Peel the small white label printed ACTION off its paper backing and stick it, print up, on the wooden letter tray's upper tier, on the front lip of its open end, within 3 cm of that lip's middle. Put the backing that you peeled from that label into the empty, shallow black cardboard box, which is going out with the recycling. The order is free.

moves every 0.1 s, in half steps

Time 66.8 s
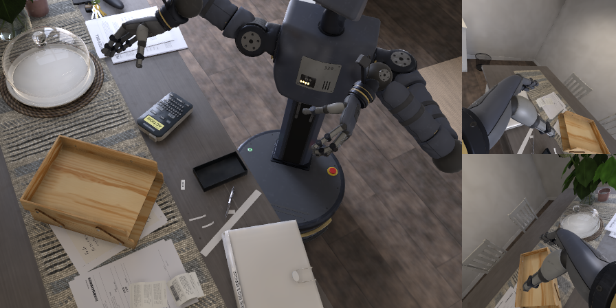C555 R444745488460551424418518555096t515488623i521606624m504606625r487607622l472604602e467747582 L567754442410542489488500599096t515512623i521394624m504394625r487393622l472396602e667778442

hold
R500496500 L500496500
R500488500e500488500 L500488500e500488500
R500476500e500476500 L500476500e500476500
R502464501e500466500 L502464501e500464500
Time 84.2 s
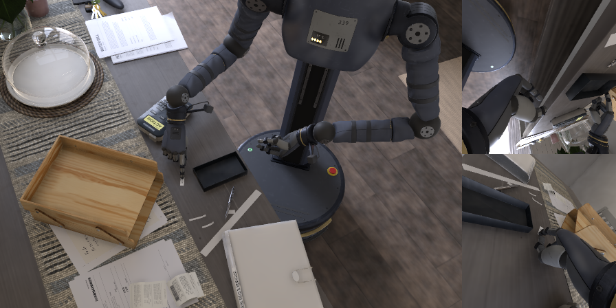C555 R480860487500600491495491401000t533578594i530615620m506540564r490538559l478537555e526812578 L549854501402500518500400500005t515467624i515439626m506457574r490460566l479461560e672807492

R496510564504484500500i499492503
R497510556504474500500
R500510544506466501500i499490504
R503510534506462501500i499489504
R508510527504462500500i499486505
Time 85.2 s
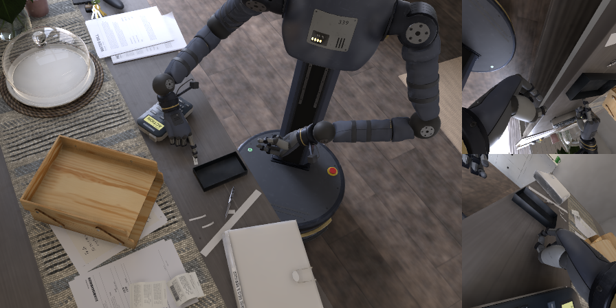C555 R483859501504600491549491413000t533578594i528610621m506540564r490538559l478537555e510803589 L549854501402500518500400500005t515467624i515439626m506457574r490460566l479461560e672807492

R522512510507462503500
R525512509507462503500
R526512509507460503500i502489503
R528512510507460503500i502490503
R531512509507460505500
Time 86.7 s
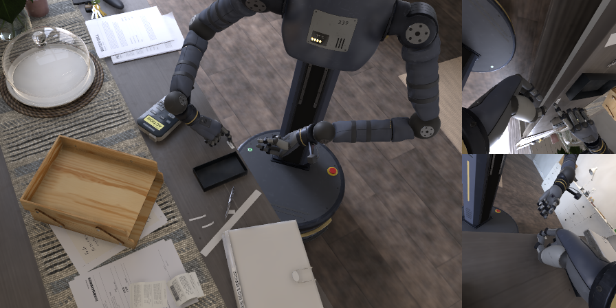C555 R507859505509600498598491480000t533578594i530607622m506540564r490538559l478537555e495800582 L549854501402500518500400500005t515467624i515439626m506457574r490460566l479461560e672807492

Ri499498501
hold
Ri499498501
Ri499497501
hold
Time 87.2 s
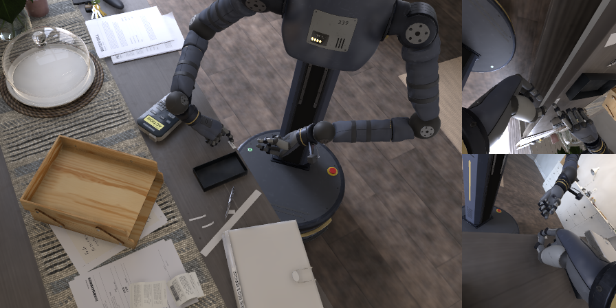C555 R507859506508600498598492481000t533578594i530610622m506540564r490538559l478537555e495800582 L549854501402500518500400500005t515467624i515439626m506457574r490460566l479461560e672807492

hold
Ri499496501
Ri498496501
hold
hold
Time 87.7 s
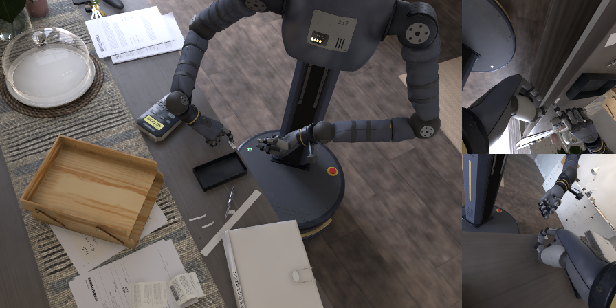C555 R507859506508600498598492481000t533578594i529610621m506540564r490538559l478537555e495800582 L549854501402500518500400500005t515467624i515439626m506457574r490460566l479461560e672807492

hold
Ri499495502
hold
hold
hold
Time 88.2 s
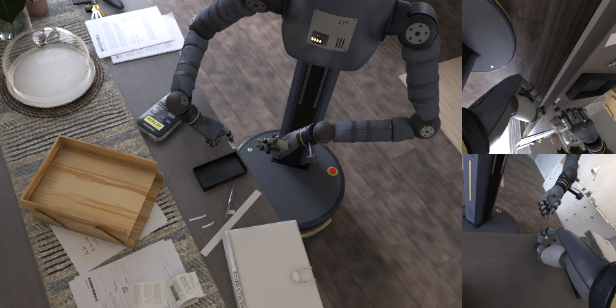C555 R507859506508600498598492481000t533578594i528610621m506540564r490538559l478537555e495800582 L549854501402500518500400500005t515467624i515439626m506457574r490460566l479461560e672807492

Ri500495502
hold
hold
Ri499494502
hold
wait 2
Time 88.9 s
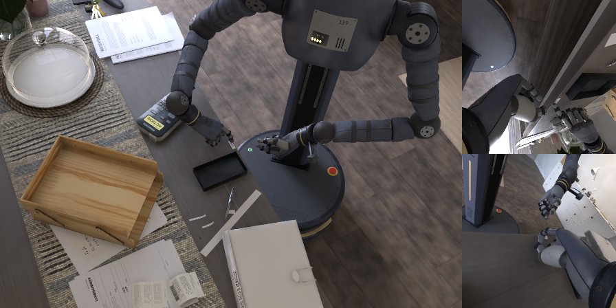C555 R507859506508600498598492481000t533578594i529610621m506540564r490538559l478537555e495800582 L549854501402500518500400500005t515467624i515439626m506457574r490460566l479461560e672807492

Ri500495502
hold
hold
hold
hold
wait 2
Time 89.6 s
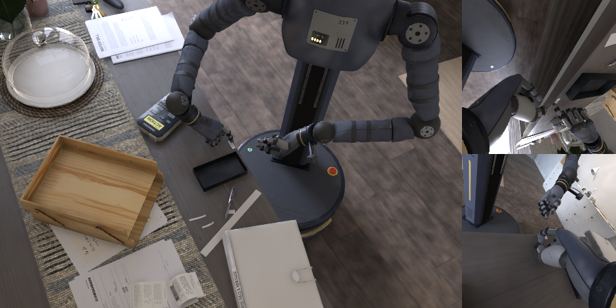C555 R507859506508600498598492481000t533578594i529610621m506540564r490538559l478537555e495800582 L549854501402500518500400500005t515467624i515439626m506457574r490460566l479461560e672807492

hold
hold
hold
Ri499494503
hold
Ri499494502
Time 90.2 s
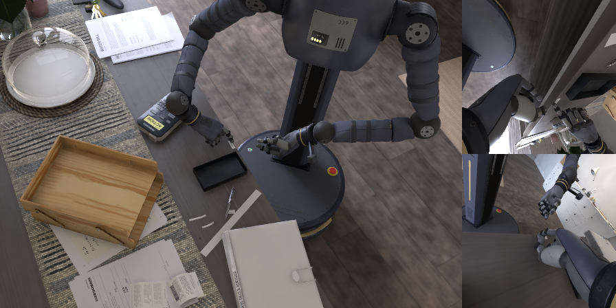C555 R507859506508600498598492481000t533578594i529610622m506540564r490538559l478537555e495800582 L549854501402500518500400500005t515467624i515439626m506457574r490460566l479461560e672807492

Ri499496502
Ri499496501
hold
hold
Ri499494502
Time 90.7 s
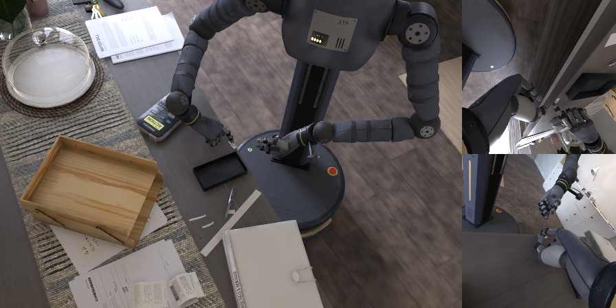C555 R507859506508600498598492481000t533578594i529611621m506540564r490538559l478537555e495800582 L549854501402500518500400500005t515467624i515439626m506457574r490460566l479461560e672807492

L496500500502500496500t500505500i500495500
Ri499493502 L488500501500496489500
L478498499499492482500
L471498501499490473500i499498500
L467496501498490469500
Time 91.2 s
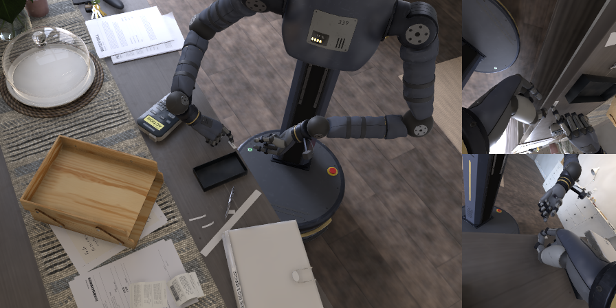C555 R508859506508600498598492481000t533578594i528610621m506540564r490538559l478537555e495800582 L545855501402512514487401500012t515472624i515434626m506456574r490460566l479461560e666811496

Ri500494502 L467498501497488466500
L465498500497488468500
L464498502498488469500e421504481
L465498500499488467500e413492453
R497506501501498503500 L466498498497488466500e411486454
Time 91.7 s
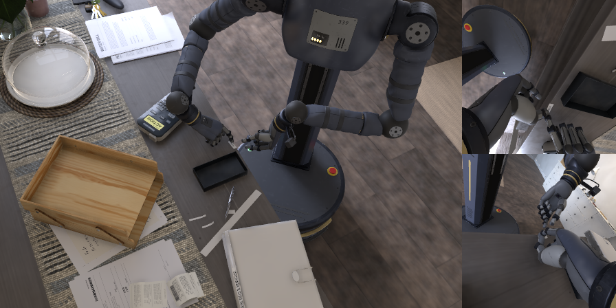C555 R508859506508600498598492481000t533578594i529610621m506540564r490538559l478537555e495800582 L537855501408538504462408500012t515472624i515434626m506456574r490460566l479461560e647813494

L467500501498490471500e414484467
L471504502500492476500e427482472
L478512501499494482500e445482476
L485522500e465482476
L490522498e483486479
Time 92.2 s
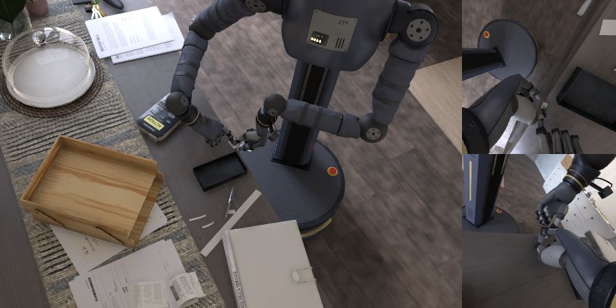C555 R508859506508600498598492482000t533578594i529610621m506540564r490538559l478537555e495800582 L530858501418557496443418497012t515472624i515434626m506456574r490460566l479461560e629808487

hold
hold
hold
hold
L502506501e500498496
L504512502e498494490
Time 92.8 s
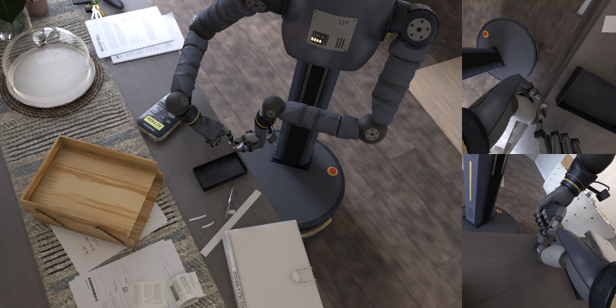C555 R508859506508600498598492482000t533578594i529610621m506540564r490538559l478537555e495800582 L529860501418557497443418497012t515472624i515434626m506456574r490460566l479461560e628808485

L502512501e497492488
Ri500494503 L500508500e495492487
L500506500t500499500
hold
Ri500493502
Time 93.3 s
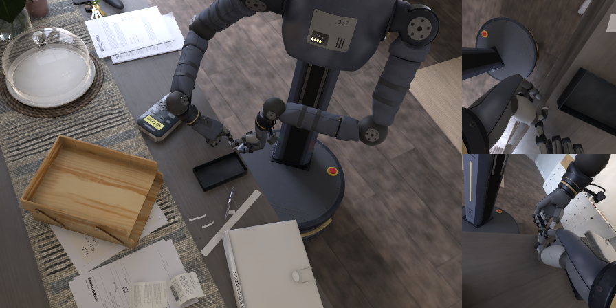C555 R508859506508600498598492482000t533578594i529609622m506540564r490538559l478537555e495800582 L530862501418557496443418497014t515474625i515434626m506456574r490460566l479461560e628806483

Lt500497500
hold
R491508500502504505500i500495501 Lt500496499
R487508501501508507500 Lt500495499
R481506498501516507500
R478506495500522504500i498492503 Lt500495499
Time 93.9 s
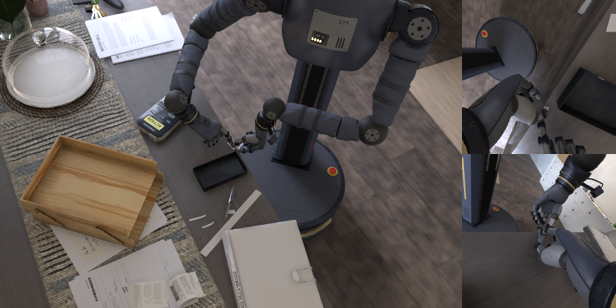C555 R505859505507600498596493474000t533578594i530611620m506540564r490538559l478537555e496800583 L529861501418557496443418497014t515474625i515434626m506456574r490460566l479461560e628806483

R484508493500520504500i498492503
R490508493502516505500i498492503 Lt500494499
R493506495i497491503
hold
R496508498i496491504 Lt500494499
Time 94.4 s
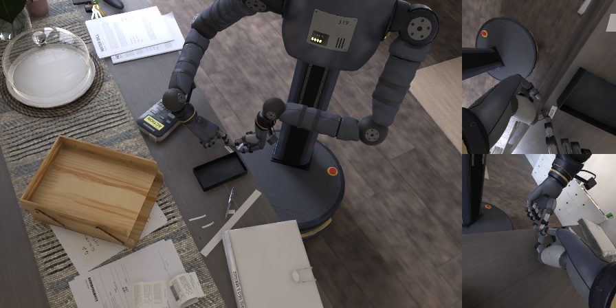C555 R504859504506600498594493465000t533578594i530611621m506540564r490538559l478537555e497800584 L529861501418557496443418497013t515473625i515434626m506456574r490460566l479461560e628806483

hold
hold
Lt500494499
Ri497493502
Lt500493499
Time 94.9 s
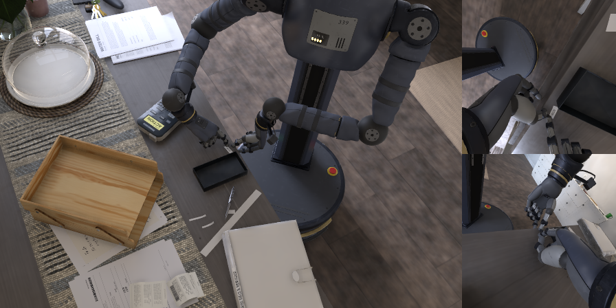C555 R503859504507600498594493465000t533578594i528610622m506540564r490538559l478537555e497800584 L529861501418557496443418497013t515473625i515434626m506456574r490460566l479461560e628806483

Ri498493502
Ri498492503
Ri498491503 Lt501493498
hold
hold
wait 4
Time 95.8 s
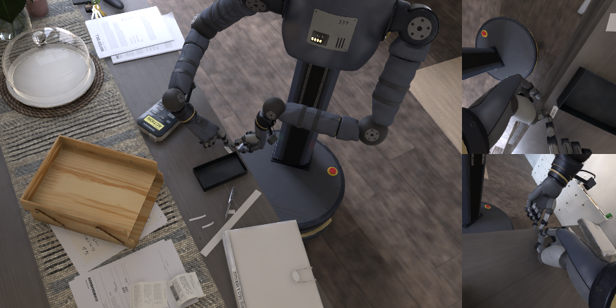C555 R504859504507600498593493465000t533578594i528610621m506540564r490538559l478537555e497800584 L529861501418557496443418497012t515472624i515434626m506456574r490460566l479461560e628806483

Ri499491502
hold
hold
hold
Ri498490503
hold
hold
hold
Lt500493499
Ri499489504
hold
hold
Ri499490503
hold
hold
Ri498491503
hold
Lt501493498
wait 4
Ri499491503
hold
hold
hold
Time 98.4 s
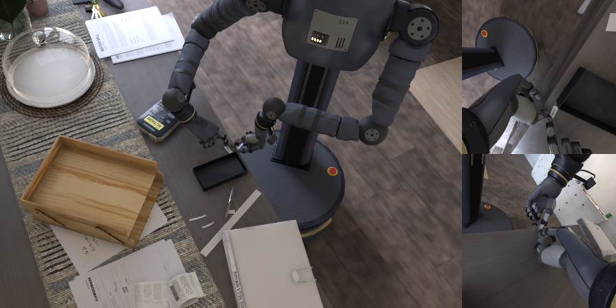C555 R503859504507600498593493465000t533578594i529610622m506540564r490538559l478537555e497800584 L529861501418557497443418497012t515472625i515434626m506456574r490460566l479461560e628806483

hold
Lt501492499
hold
hold
hold
hold
hold
Lt501493498
hold
hold
hold
Ri498492502
hold
hold
hold
Ri499491503
Lt500493499
hold
hold
hold
hold
Lt501493498
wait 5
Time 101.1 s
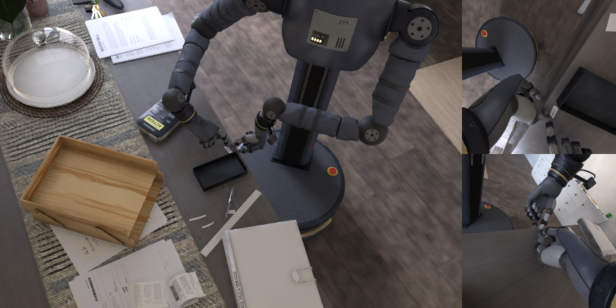C555 R503859504507600498593493465000t533578594i529610621m506540564r490538559l478537555e497800584 L529861501418557496443418497012t515472624i515434626m506456574r490460566l479461560e628806483

Ri499491504
hold
hold
Ri499493503
hold
Ri498492503
